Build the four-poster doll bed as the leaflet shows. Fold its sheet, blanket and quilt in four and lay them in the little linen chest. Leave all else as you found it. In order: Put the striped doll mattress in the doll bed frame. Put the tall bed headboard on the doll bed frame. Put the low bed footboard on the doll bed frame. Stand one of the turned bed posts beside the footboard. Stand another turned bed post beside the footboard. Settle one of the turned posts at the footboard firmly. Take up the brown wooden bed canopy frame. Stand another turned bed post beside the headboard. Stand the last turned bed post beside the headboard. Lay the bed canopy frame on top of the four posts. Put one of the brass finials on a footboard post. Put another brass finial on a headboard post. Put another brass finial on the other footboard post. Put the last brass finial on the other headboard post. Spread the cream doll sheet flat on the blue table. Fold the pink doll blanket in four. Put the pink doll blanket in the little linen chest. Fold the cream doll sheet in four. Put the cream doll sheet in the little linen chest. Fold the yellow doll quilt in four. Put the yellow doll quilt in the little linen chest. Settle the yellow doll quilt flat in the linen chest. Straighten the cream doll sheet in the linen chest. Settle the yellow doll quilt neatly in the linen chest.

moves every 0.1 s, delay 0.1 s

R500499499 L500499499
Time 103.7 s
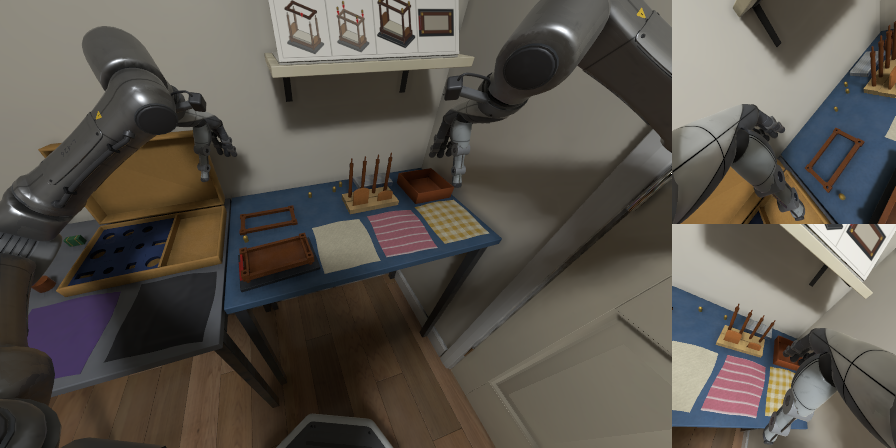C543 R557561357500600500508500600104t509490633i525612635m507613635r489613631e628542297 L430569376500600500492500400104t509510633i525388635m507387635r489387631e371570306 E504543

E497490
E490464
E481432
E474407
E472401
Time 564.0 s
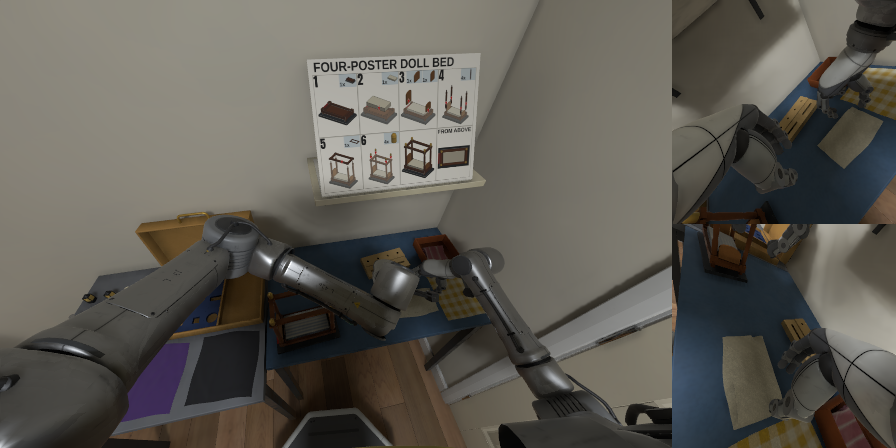C546 R578684349505600498414505551051t513517634i525584635m507585635r489544571e607637254 L533654331500600498488498401031t515473634i525426636m507426635r489457571e441591323 E496545

R491501495500482501500t500499500i500501500m500501500e503495513 L472477479501501501500
R491502495500482501500t500498500i500502500m500502500 L475479481
R491502494500482502500 L478482483500501501500
R491502494500482501500 L483486487
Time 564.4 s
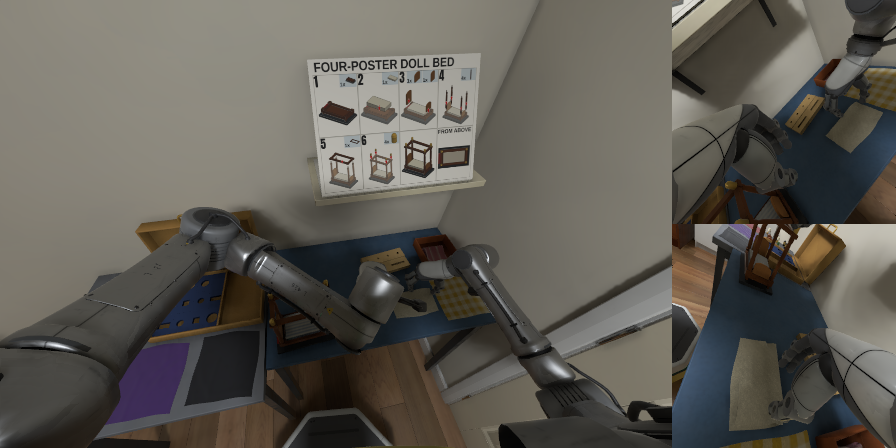C546 R574685347504600499404504528055t513515634i525586635m507587635r489544571e609635258 L523645323501600500487500401031t515473634i525426636m507426635r489457571e434588324 E496545

R491503494500482501500t500499500i500501500m500501500 L488490490
R491503494500482501500t500499500i500501500 L494494494500500500500
R492503495500483501500t500499500i500501500m500501500 L497498497
R492507495500484501500t500499500
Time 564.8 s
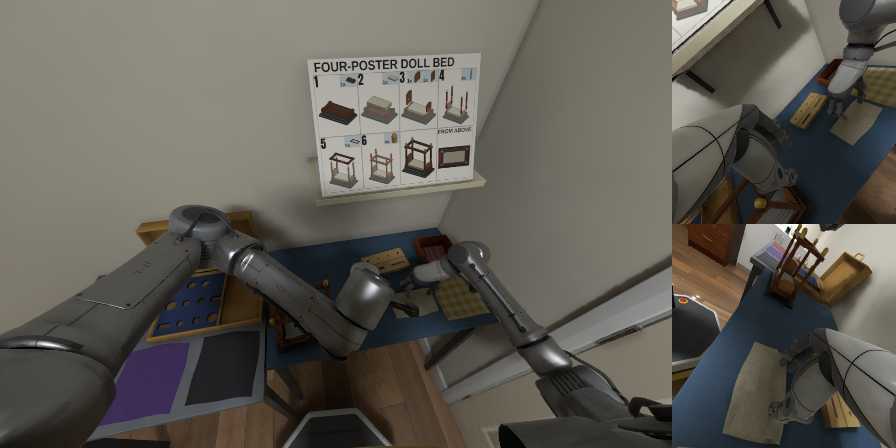C546 R571687345502600500400502502057t513514634i526588635m507588635r489544571e610632264 L519641320501600500486500401031t515473634i525426636m507426635r489457571e431587324 E496545

R493510496500486501500
R495512497500490501500
R498511499500494500500
R499506500500497500500
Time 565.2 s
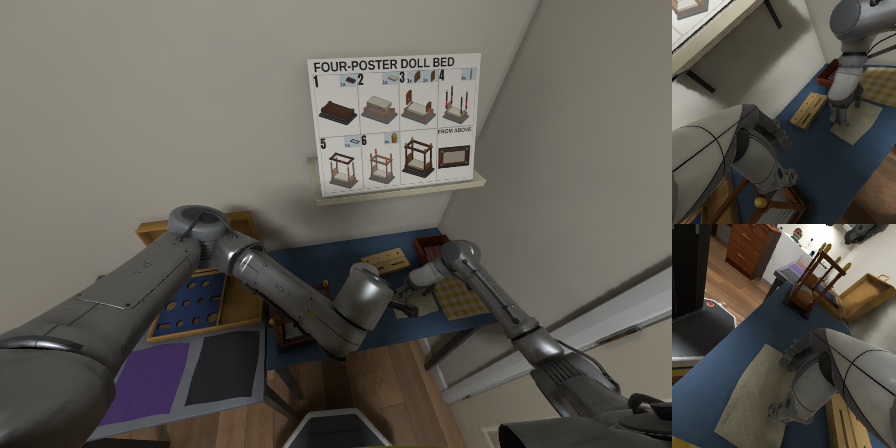C546 R569691344501600500401501485058t513514634i526588635m507588635r489544571e609632267 L519641320500600500486500401031t515473634i525426636m507426635r489457571e431587324 E496545

hold
hold
hold
R500500498
R500501498
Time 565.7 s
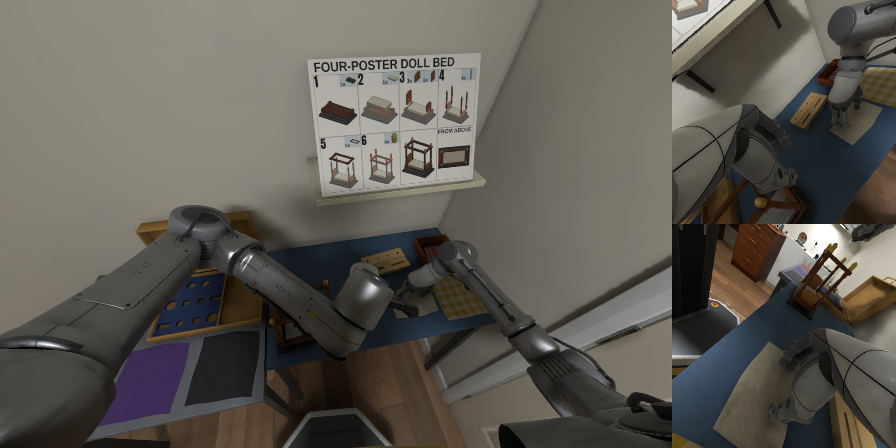C546 R569693344501600500401501483058t513514634i526588635m507588635r489544571e608632268 L519641320500600500486500401031t515473634i525426636m507426635r489457571e431587324 E496545

R499502499
hold
R499501499
hold
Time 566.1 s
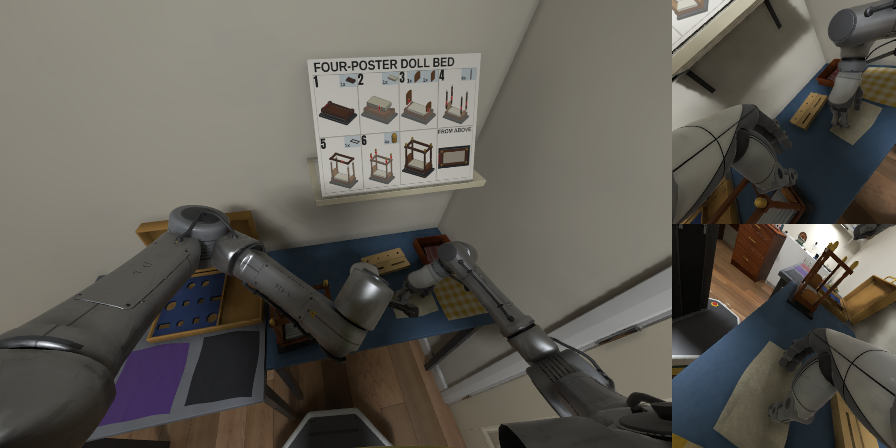C546 R569694344501600500401501483058t513514634i526588635m507588635r489544571e608632268 L519641320500600500486500401031t515473634i525426636m507426635r489457571e431587324 E496545

R500501499
hold
R499500499t500502500i500499500m500499500
R500500499t500507500i500497500m500497500r500500499
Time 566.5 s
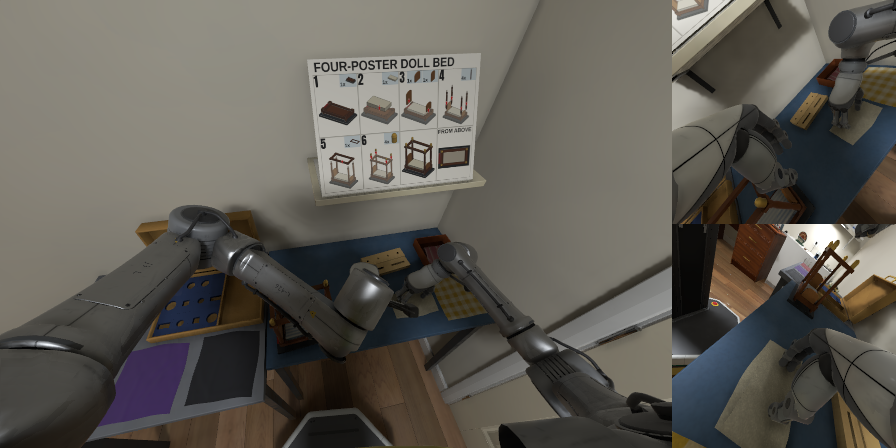C546 R569694344501600500401501483058t513514634i526588635m507588635r489544571e608632268 L519641320500600500486500401031t515473634i525426636m507426635r489457571e431587324 E496545

R501500499t501503500r500499500
R502500500t500504500m500498500r500499500
R502500500t500509499i500494500m500495499r500500498
R502500499t500501500i500497500m500497500r500501500
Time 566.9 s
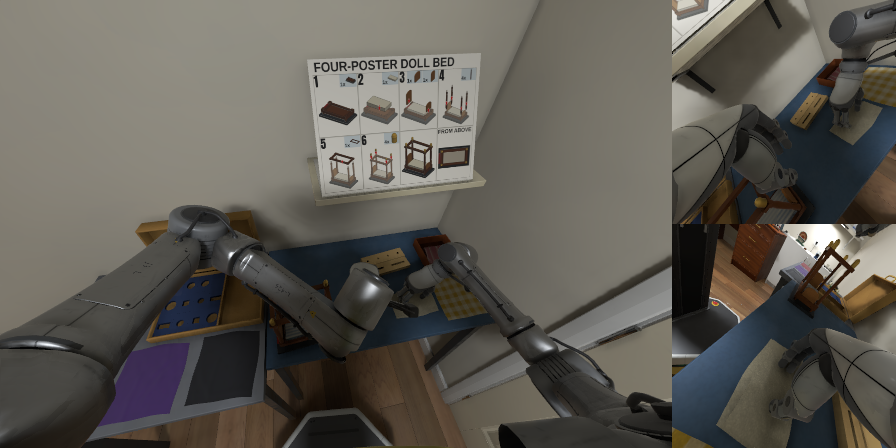C546 R570695345501600500401501483047t514521634i526584635m507584635r489543571e608632268 L519641320500600500486500401031t515473634i525426636m507426635r489457571e431587324 E496545

R502500499t500501500i500499500m500499500
Rt500505500i500497500m500497500r500500499
R501500500t500500501i500498500m500499500r500500501
R501499500t500499500i500499500
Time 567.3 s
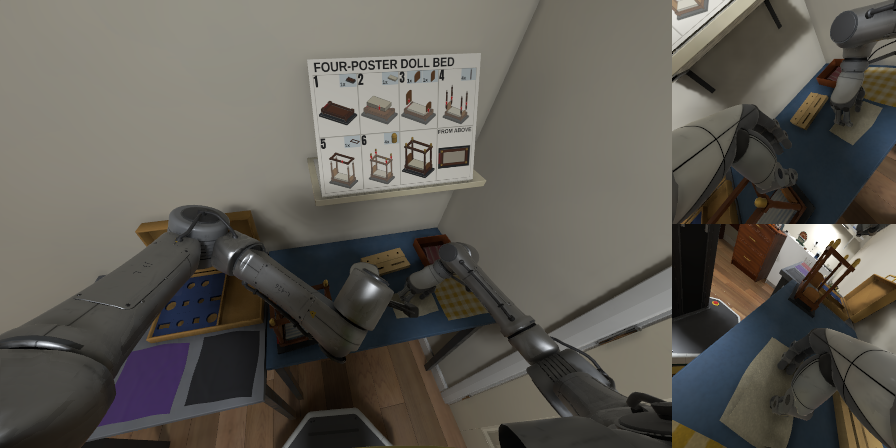C546 R571695345501600500401501483040t514524634i526580635m507581635r489544570e608632268 L519641320500600500486500401031t515473634i525426636m507426635r489457571e431587324 E496545

R502500499t500508498i500495499m500495499r500500499
R502500499t502519495i499491498m500491498r500500497
R502501499t502523494i499489498m499489497r500500497
R501500500t501516496i499491499m499492498r500500497
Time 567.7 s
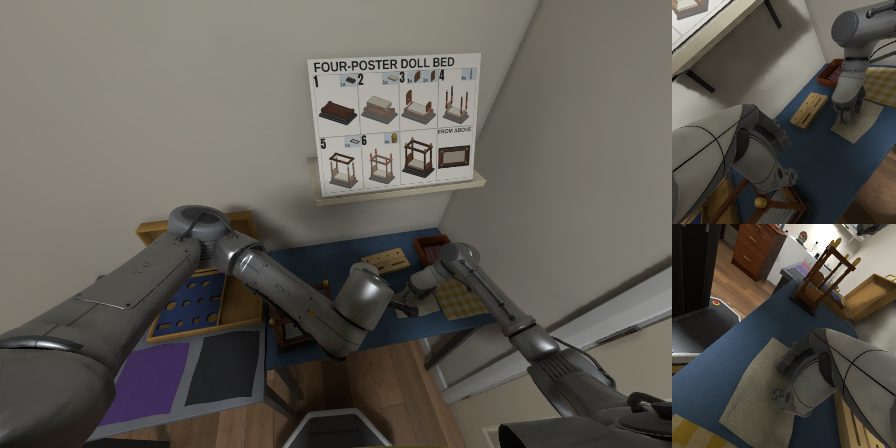C546 R572696345501600500401501483015t517540630i525571634m507572633r489544569e609632268 L519641320500600500486500401031t515473634i525426636m507426635r489457571e431587324 E496545

R501500500t500509498i500493499m500494499r500500497
R499499499t497484505i501505502m501505503r500500504
Rt497486505i501505502m500505503
Rt499498502i500500501m500499501r500500502
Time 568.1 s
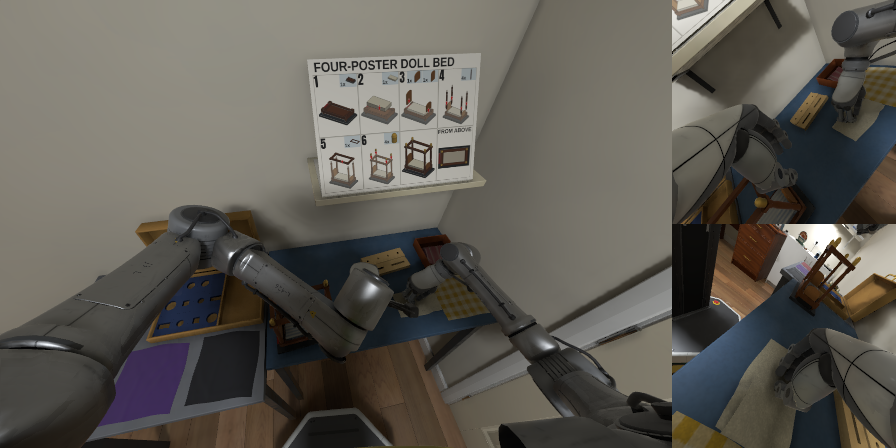C546 R572696345501600500401501483019t516535633i525569634m507572634r489543571e609632268 L519641320500600500486500401031t515473634i525426636m507426635r489457571e431587324 E496545

Rt501515496i499493499m500492498r500500497
Rt502519494i499491498m500490497
Rt501513495i499493498m500493498r500500497
Rt499501500i500498500m500498500r500500497
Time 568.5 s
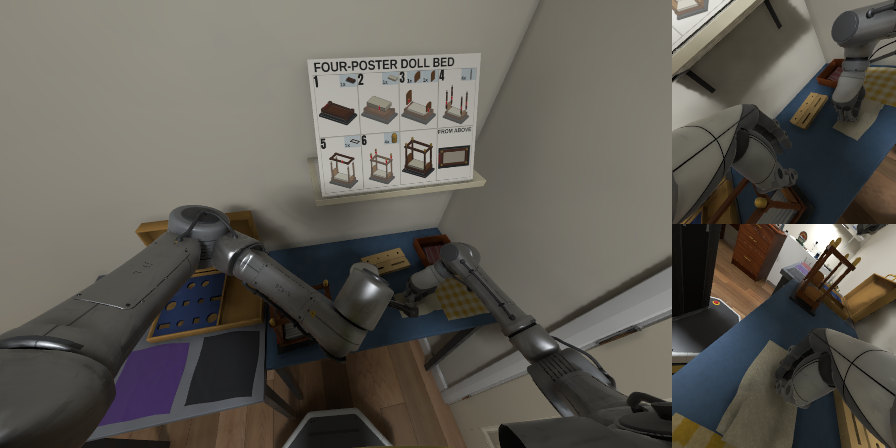C546 R572696345501600500401501483000t519551629i524562633m507562632r489544567e609632268 L519641320500600500486500401031t515473634i525426636m507426635r489457571e431587324 E496545

Rt498496502i501500500m500502501
R499497499t498493503i501501501m500503502r500500499
R499495499t498490503i501503501m500503502r500500503
R500493499t497485503i500508502m500507502r500500506
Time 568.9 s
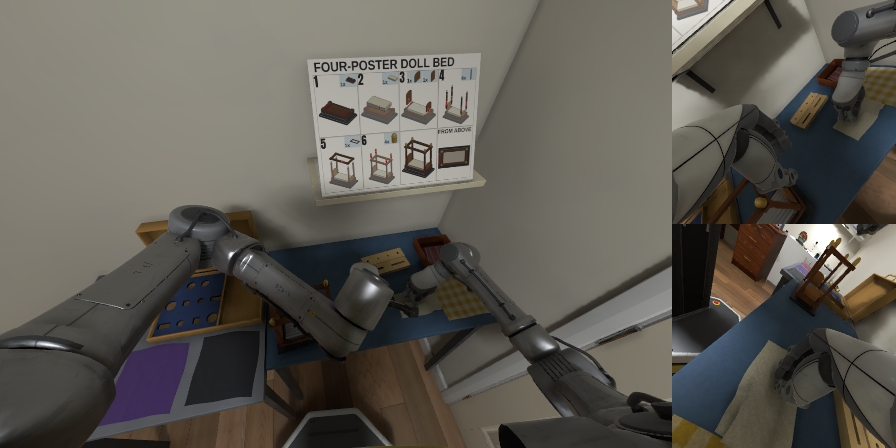C546 R572695345501600500401501483004t518543632i525563634m507565634r489543566e609631268 L519641320500600500486500401031t515473634i525426636m507426635r489457571e431587324 E496545

R501493499t498491502i500503501m500502501
R502495500500499500500t499492502i500504501m500504501
R503497501500498500500t500498500i500501500m500501500
R503498501t499496500i500505500m500504500
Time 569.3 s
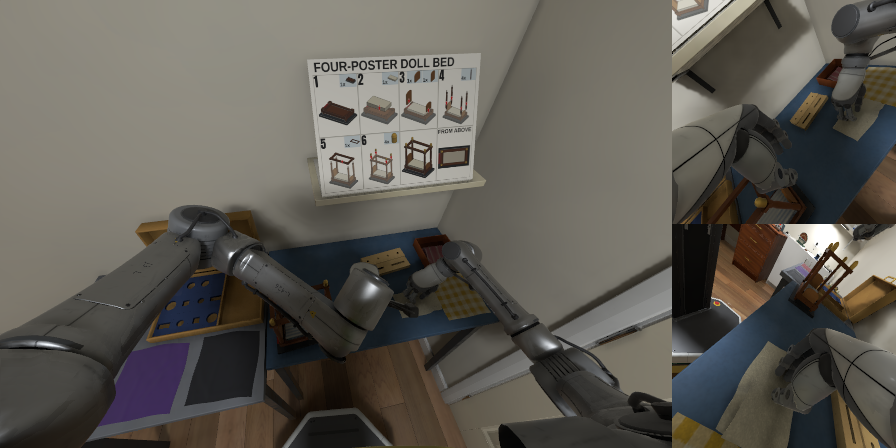C546 R573693345501600500402501482021t516532634i525569636m507570635r489544571e610631269 L519641320500600500486500401031t515473634i525426636m507426635r489457571e431587324 E496545

R501499500t499493500i500507500m500507500
Rt498490500i500509500m500509500
Rt498489500i500510500m500510500
R499500499t498489500i500511500m500510500
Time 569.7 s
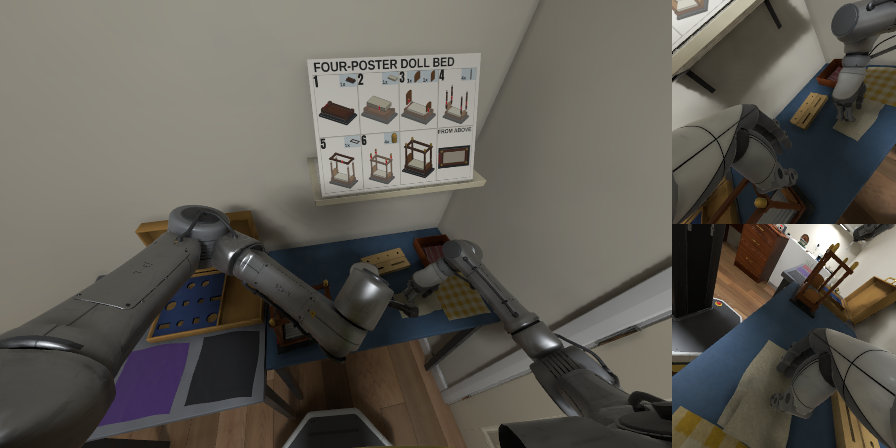C546 R573694345501600500402501481041t514522634i525579636m507579635r489544571e610630269 L519641320500600500486500401031t515473634i525426636m507426635r489457571e431587324 E496545

Rt499491500i500509500m500509500
R499500499
hold
hold
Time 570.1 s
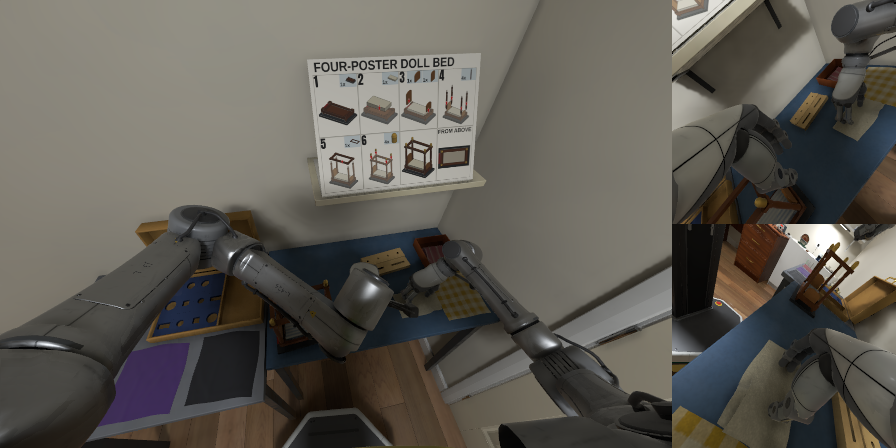C546 R573694345501600500402501481058t512514634i525588636m507588635r489544571e610631269 L519641320500600500486500401031t515473634i525426636m507426635r489457571e431587324 E496545

R500499499
hold
R499500499
R499501499
R498501499
hold
R499500499
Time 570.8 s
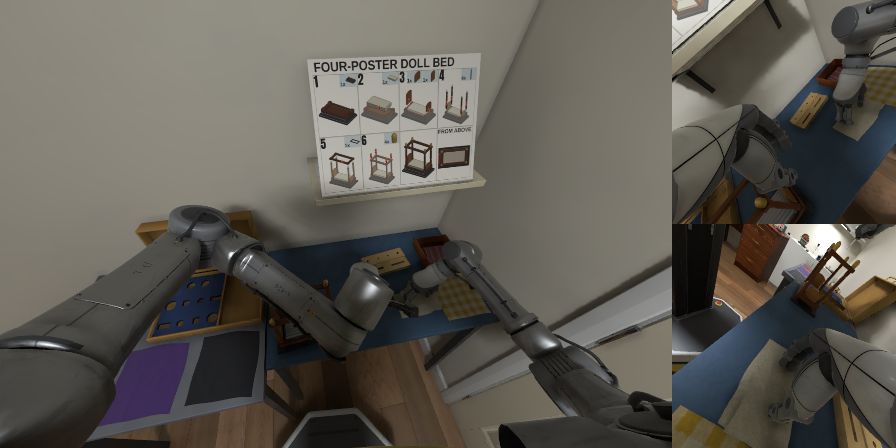C546 R573695345501600500402501481058t512514634i525588636m507588635r489544571e609631269 L519641320500600500486500401031t515473634i525426636m507426635r489457571e431587324 E496545

R499501499
R499501499
R499501499
R499502499
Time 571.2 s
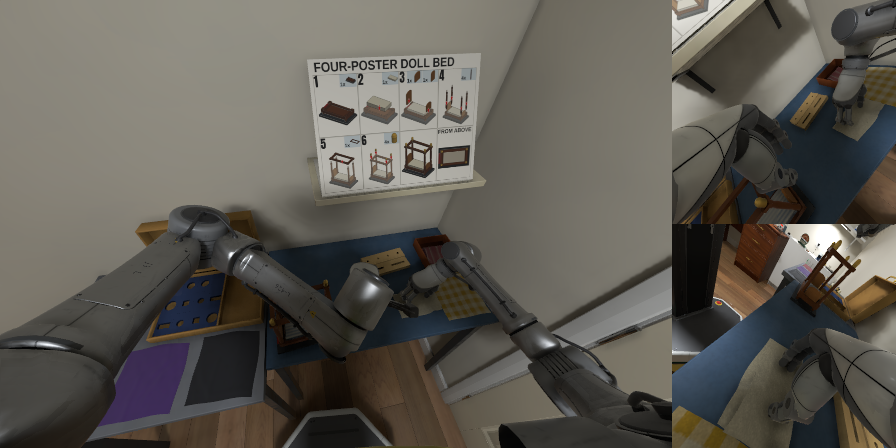C546 R573695345501600500402501481058t512514634i525588636m507588635r489544571e609631269 L519641320500600500486500401031t515473634i525426636m507426635r489457571e431587324 E496545

R499503499
hold
Rt500502500i500499500m500500501
R500502499m500499501
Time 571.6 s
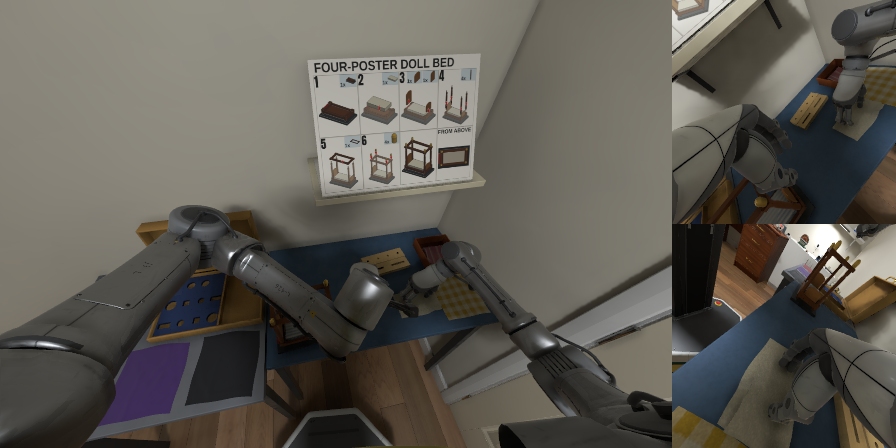C546 R573696346500600500402500481057t513514634i525587635m507588635r489544571e609631270 L519641320500600500486500401031t515473634i525426636m507426635r489457571e431587324 E496545

R501503499
R502503499
R503502499t500508499i500496500m500496500r500500499
R503502499t501517498i499492500m500492499r500500497
R503503499t502524496i499487499m500488498
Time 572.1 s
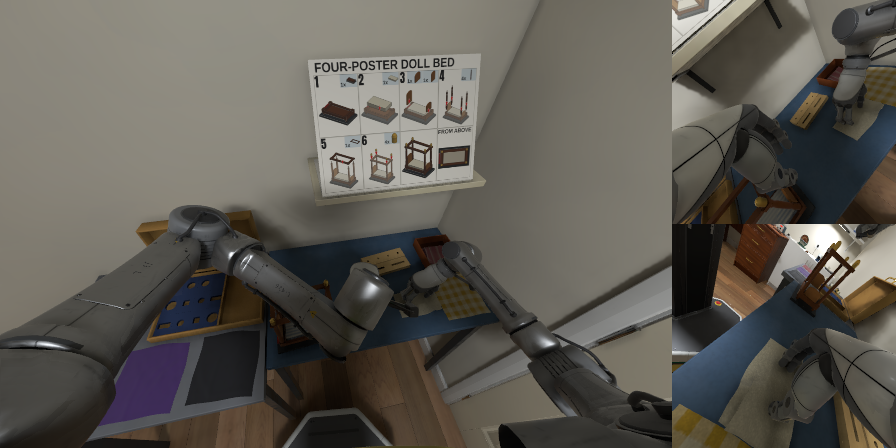C546 R574696346500600500402500481050t513519634i525586635m507585635r489544571e609631270 L519641320500600500486500401031t515473634i525426636m507426635r489457571e431587324 E496545

R502502499t501520495i499487498m500489497r500500497
R503502499t500513497i500488498m500491498r500500497
Rt499503500m500495500r500500497
R502501500t498496502i500498501m500498501r500500497
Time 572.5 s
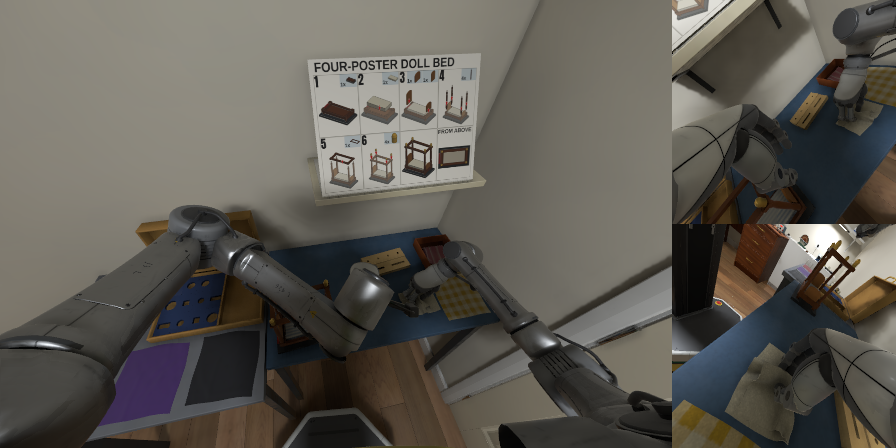C546 R575696346500600500402500481013t518542630i525571633m507572632r489544566e610630269 L519641320500600500486500401031t515473634i525426636m507426635r489457571e431587324 E496545

R502501500t498494502r500501497
R503502499t498495502i500501501m500500501
R503503499t499496501i501501501m500501501r499500500
R503503499t499492502i501504502m500503502r500499508
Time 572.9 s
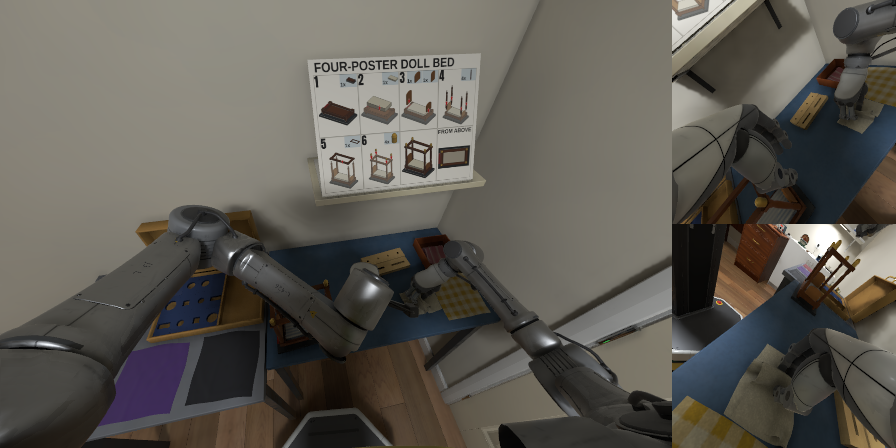C546 R576696346500600500402500481018t516536632i525570634m507571634r489545563e610630270 L519641320500600500486500401031t515473634i525426636m507426635r489457571e431587324 E496545

R503503499i501502502m500502502r500498507
R503503499t499496501i501503501r500500506
R503503499t500500501i500499501m500498501
R503503499t500507499i500497499m500497499r500501500
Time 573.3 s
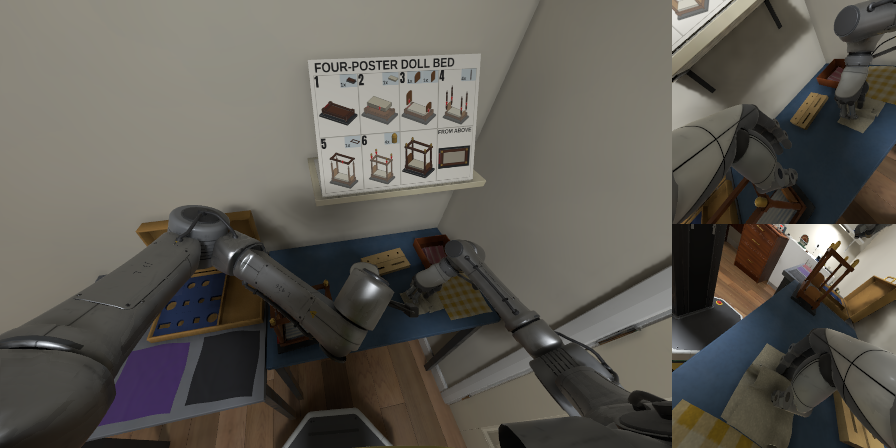C546 R577696347500600500402500481026t515530634i525573635m507573635r489543571e610630270 L519641320500600500486500401031t515473634i525426636m507426635r489457571e431587325 E496545

R503503499t501515496i499492498m499493497r500500497
R503503499t502522493i499489497m499490496
R502502499t501517494r500500497
R502501499t500509497i500495499m500495499r500500497
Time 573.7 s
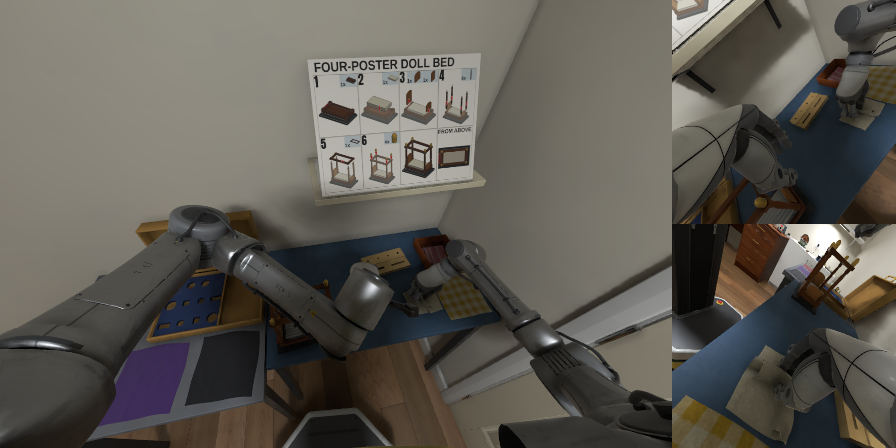C546 R578696346500600500402501481000t518547629i524563633m506563632r489543568e610630270 L519641320500600500486500401031t515473634i525426636m507426635r489457571e431587324 E496545

R502501498t499507498i500495499m500497500r500500497
R503501499t499507498m500497500r500501497
R503501499t500509497i499494499m500496499r500501497
R503502499t500509497i499493499m500496499r500501497
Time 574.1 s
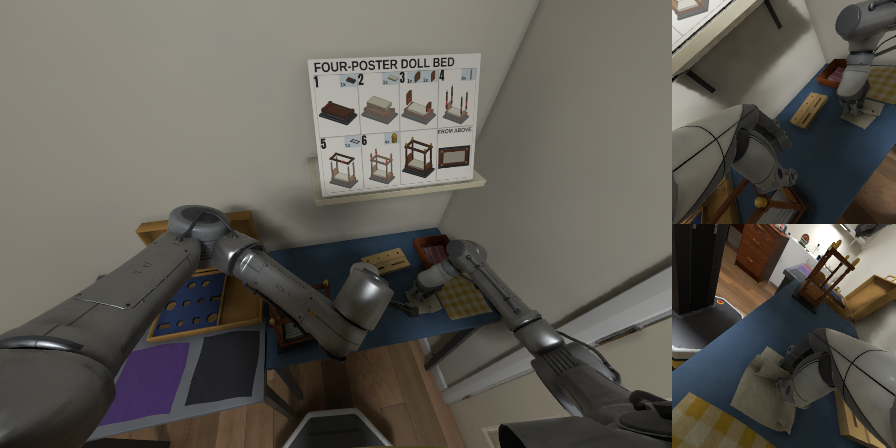C546 R579696347501600500402501481000t519548630i525563633m506561632r489544564e611629270 L519641320500600500486500401031t515473634i525426636m507426635r489457571e431587324 E496545

Rt500510496i499492498r500501497
R502502499t500511496i499491498m500495499
R503502499t500511495m500495498r500501498
R503502499t500512495m500495498r500501499
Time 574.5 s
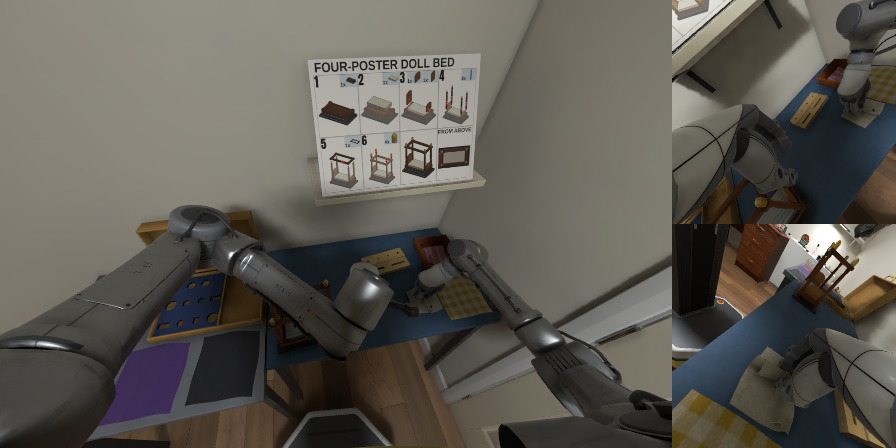C546 R579696347500600500402501481000t518548631i525562634m506560633r489545561e611629271 L519641320500600500486500401031t515473634i525426636m507426635r489457571e431587324 E496545

Rt500513495i498491497m500494498
Rt500513495
Rt501513495
Rt501513495i499490497m499494497
Rt501513495
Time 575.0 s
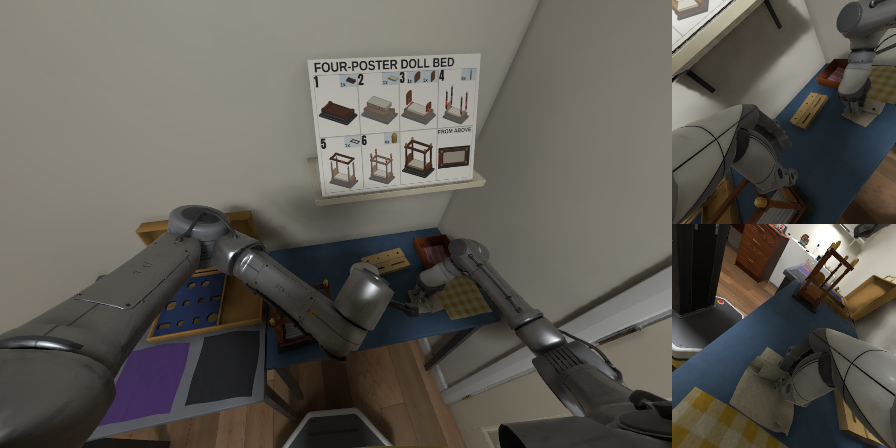C546 R580696347501600500402501481000t518548631i525562635m507559633r489546560e611629271 L519641320500600500486500401031t515473634i525426636m507426635r489457571e431587324 E496545

Rt501514494
Rt501514494i498490496m500493497
R501503498t501514494
Rt501514494
R499499499t501514494
R499497499t501514494
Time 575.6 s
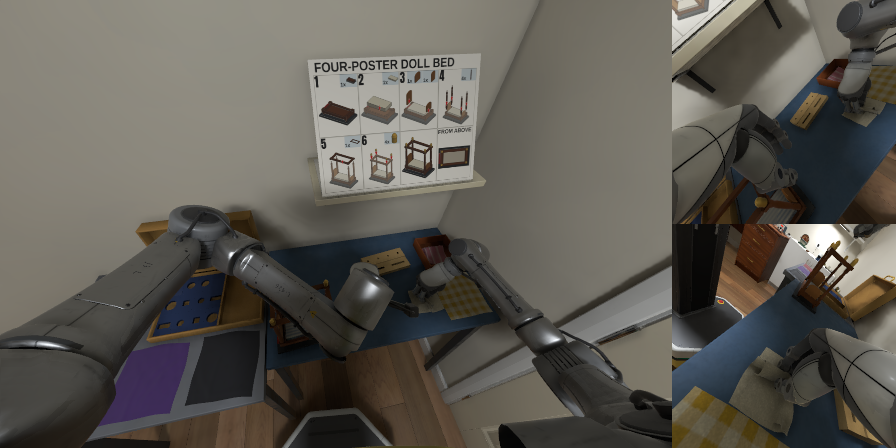C546 R580696347501600500402501481000t518548632i526562635m507559634r489546560e611629271 L519641320500600500486500401031t515473634i525426636m507426635r489457571e431587324 E496545

R500496498t501514494
R500493498t501514494
R500491498t501514494
R499490498t501514494
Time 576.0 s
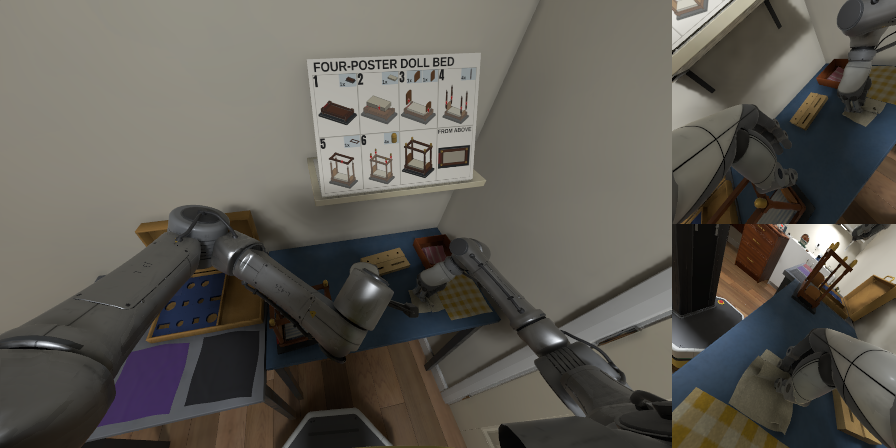C546 R580693347501600500402501481000t518548632i526562635m507559634r489546560e612628270 L519641320500600500486500401031t515473634i525426636m507426635r489457571e431587324 E496545

R499490499t501514494
R499490499t501514494
R499490499t501514494
R499491499t501514494
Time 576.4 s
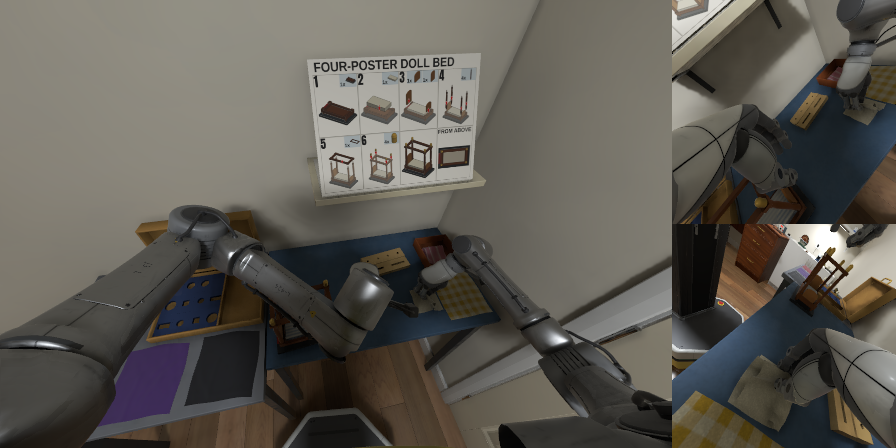C546 R580690346501600500402501481000t518548632i526562635m507559634r489546560e613627269 L519641320500600500486500401031t515473634i525426636m507426635r489457571e431587324 E496545

R499491499t501514494
Rt501514494
R499497499t501514494
Rt501514494
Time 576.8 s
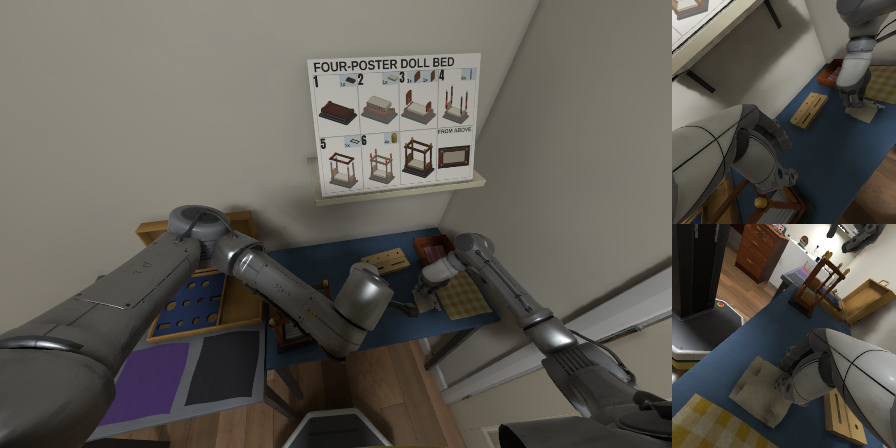C546 R580688347501600500402501481000t518548632i526562635m507559634r489546560e614627269 L519641320500600500486500401031t515473634i525426636m507426635r489457571e431587324 E496545

Rt501514494
R499497499t501514494
R499491499500502500500t501514494
R500485499500504500500t501514494
R502480500500506500500t501514494
R504478501500508500500t501514494
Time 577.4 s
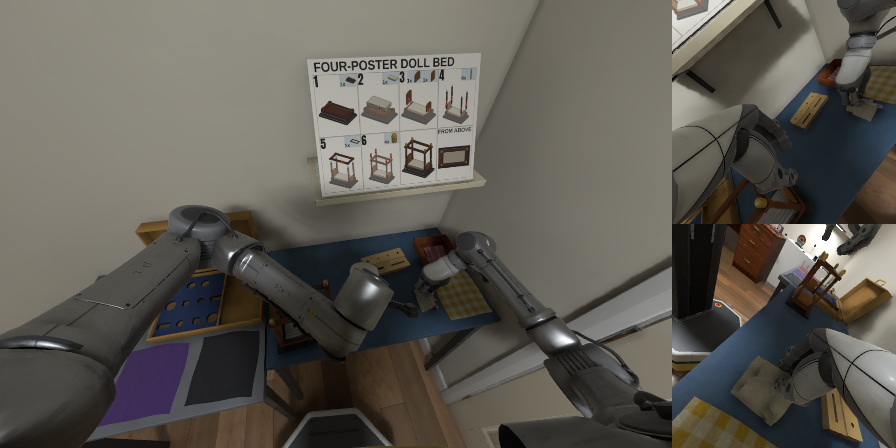C546 R580684347501600500401501485000t518548632i526562635m507559634r489546560e615626268 L519641320500600500486500401031t515473634i525426636m507426635r489457571e431587324 E496545

R505483502499511499500t501514494
R505490501499513498500t501514494
R505494502500515498500t501514494
R506495502500515498500t501514494
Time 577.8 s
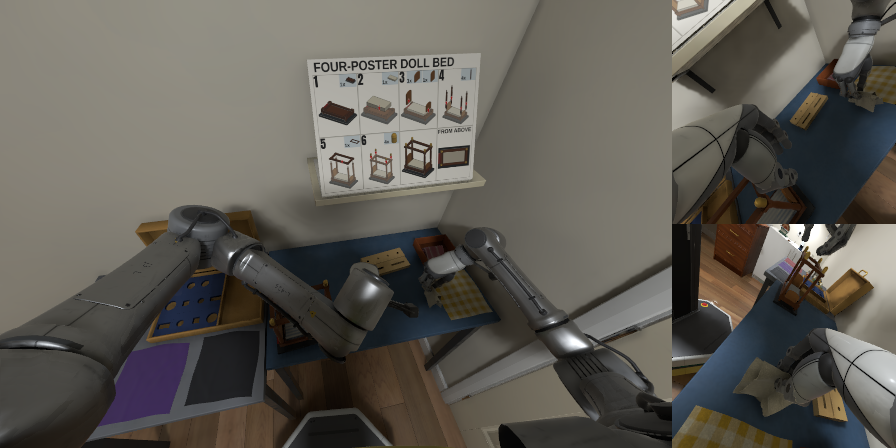C546 R582678348503600499400503501000t518548632i526562635m507559634r489546560e617626265 L519641320500600500486500401031t515473634i525426636m507426635r489457571e431587324 E496545

R507497502500514498500t501514494
R508497503500514498500t501514494
R508496504500515498500t501514494
R508497503499515498500t501514494
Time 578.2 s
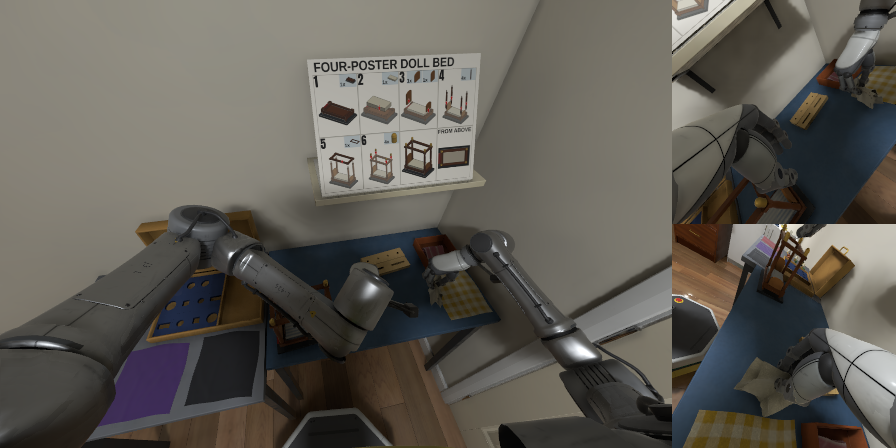C546 R586677349505600498402505522000t518548632i526562635m507559634r489546560e618627262 L519641320500600500486500401031t515473634i525426636m507426635r489457571e431587324 E496545

R507497503500514498500t501514494
R508497504500514498500t501514494
R508497504500514498500t501514494e495506496
R508498504500515498500t501514494
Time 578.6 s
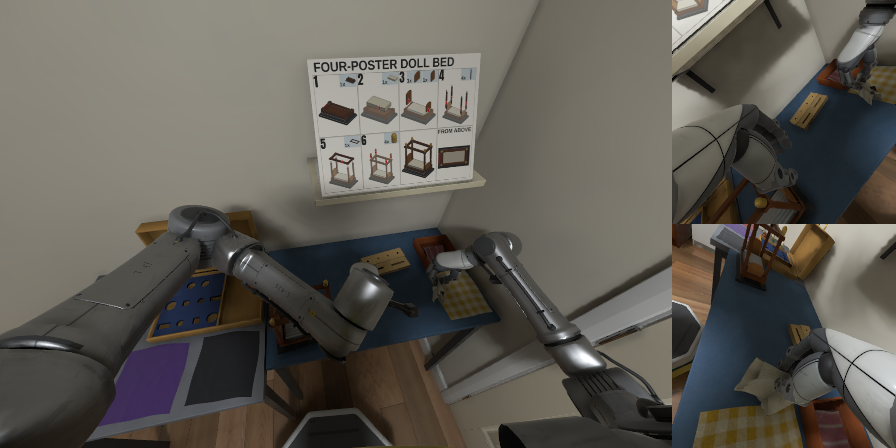C546 R590676351507600496409508541000t518548632i526562635m507559634r489546560e617628259 L519641320500600500486500401031t515473634i525426636m507426635r489457571e431587324 E496545

R508498503500515497500t501514494
R508497504499514497500t501514494
R508497505499514498500t501514494
R509498506499514498500t501514494
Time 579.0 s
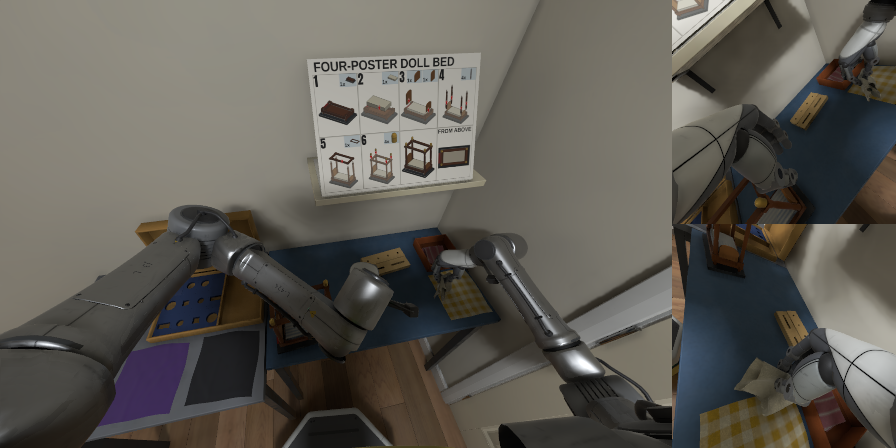C546 R593676353508599493420511559000t518548632i526562635m507559634r489546560e615630258 L519641320500600500486500401031t515473634i525426636m507426635r489457571e431587324 E496545

R510499506498514498500t501514494
R510498506498514498500t501514494
R509498506498515498500t501514494
R509499506498515498500t501514494
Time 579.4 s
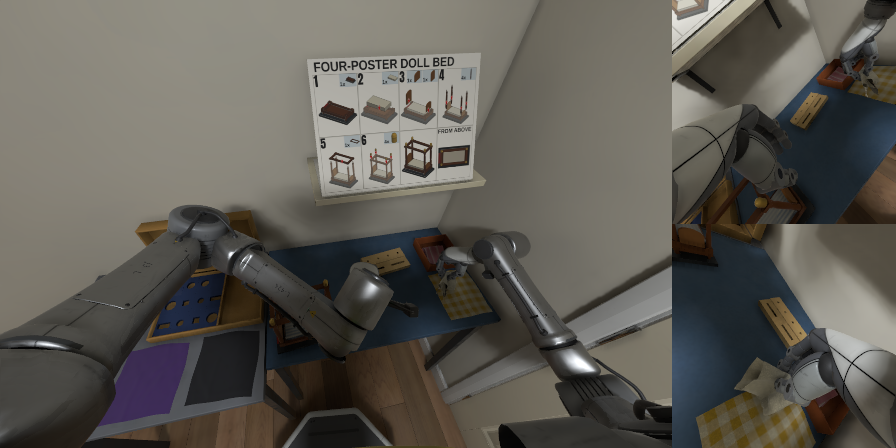C546 R598675355509599488434515573000t518548632i526562635m507559634r489546560e614631258 L519641320500600500486500401031t515473634i525426636m507426635r489457571e431587324 E496545

R509499507498514498500t501514494
R510499507498514498500t501514494
R510499507498514498500t501514494
R510499506498514498500t501514494
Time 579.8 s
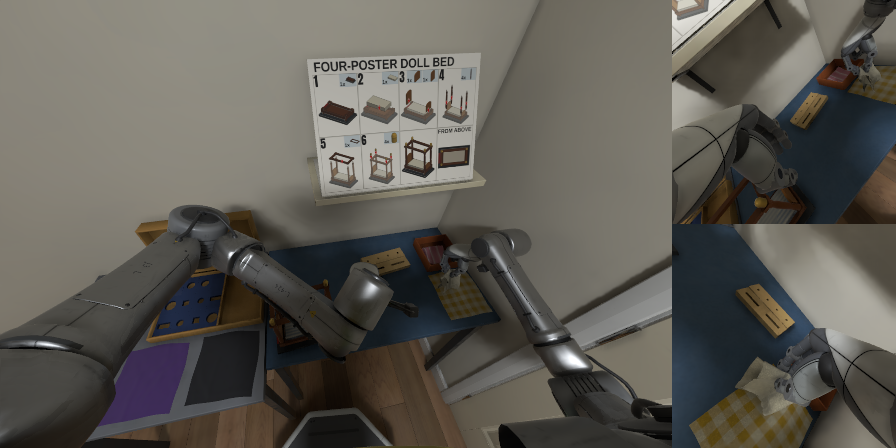C546 R602676358508598483450519585000t518548632i526562635m507559634r489546560e612632261 L519641320500600500486500401031t515473634i525426636m507426635r489457571e431587324 E496545

R509499507499514498500t501514494
R509499507499514498500t501514494
R509499506498514498500t501514494
R509499506498514498500t501514494
